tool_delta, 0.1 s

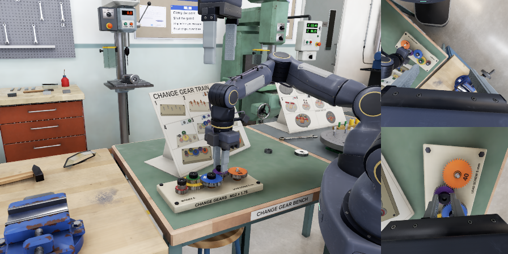R 97 381 845, 0 100 0, 58 0 -81, 25. L 60 32 601, 0 100 0, -42 0 -91, 110. Base. Camera 449, 0 29 96, 100 -1 0

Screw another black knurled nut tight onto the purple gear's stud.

R501500500500500556475 L500500500500500500500 B500500500
